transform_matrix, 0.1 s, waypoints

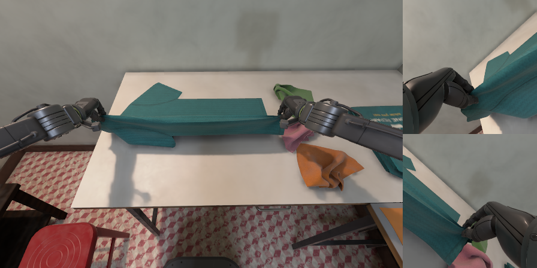R 573 -276 956, 32 1 -95, 95 1 32, 0, tips 14 31 105, 19 44 106, 1 41 106, -11 38 102, -23 40 92. L 563 336 956, 32 1 -95, -95 -2 -32, 0, tips 14 -30 105, 19 -44 106, 5 -42 106, -11 -40 102, -23 -40 92. Base. Head 0 52. Camera 129 0 1412, 62 0 -79, 0 -100 0
right matrix: -0.014 0.948 0.319 0.573 1.000 0.013 0.005 -0.276 0.001 0.319 -0.948 0.956; gripper: 0.000; thumb: 0.014 0.031 0.105; index: 0.019 0.044 0.106; middle: 0.001 0.041 0.106; ring: -0.011 0.038 0.102; little: -0.023 0.040 0.092
left matrix: 0.017 -0.946 0.322 0.563 -1.000 -0.015 0.009 0.336 -0.003 -0.323 -0.947 0.956; gripper: 0.000; thumb: 0.014 -0.030 0.105; index: 0.019 -0.044 0.106; middle: 0.005 -0.042 0.106; ring: -0.011 -0.040 0.102; little: -0.023 -0.040 0.092
base: 0.000 0.000 0.000
head: 0.001 0.902

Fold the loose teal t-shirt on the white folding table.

right matrix: -0.016 0.953 0.304 0.543 1.000 0.014 0.007 -0.276 0.002 0.304 -0.953 0.926; thumb: 0.017 0.064 0.087; index: 0.015 0.024 0.096; middle: 0.005 0.032 0.101; ring: -0.010 0.038 0.102
left matrix: 0.013 -0.957 0.289 0.533 -1.000 -0.012 0.005 0.336 -0.001 -0.289 -0.957 0.926; thumb: 0.017 -0.065 0.087; index: 0.015 -0.024 0.096; middle: 0.004 -0.033 0.100; ring: -0.010 -0.039 0.103
base: 0.001 0.000 0.000
head: -0.014 0.899
